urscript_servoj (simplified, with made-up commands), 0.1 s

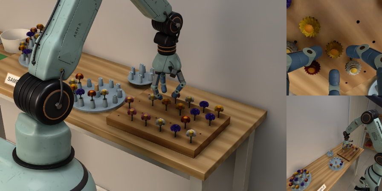R joints 10 19 110 2 42 -119, 432 -78 946, 0 -1 -100, -30 95 -1, 40, tips 0 -28 147, 24 14 147, -24 14 147. Torso joints 268. Base. Camera -748 -852 1713, 70 52 -48, 59 -81 -1
servoj([0.1723, 0.3353, 1.9268, 0.0285, 0.7364, -2.0722])
rq_move(183)
set_thumb([0.000, -0.028, 0.147])
set_index([0.024, 0.014, 0.147])
set_middle([-0.024, 0.014, 0.147])
set_torso([0.268])
set_base([0.000, 0.000, 0.0000])

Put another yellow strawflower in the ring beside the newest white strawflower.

servoj([0.1712, 0.3652, 1.9381, 0.0297, 0.6948, -2.0724])
set_thumb([0.000, -0.029, 0.147])
set_index([0.025, 0.015, 0.147])
set_middle([-0.024, 0.013, 0.147])
set_base([0.000, 0.000, -0.0001])
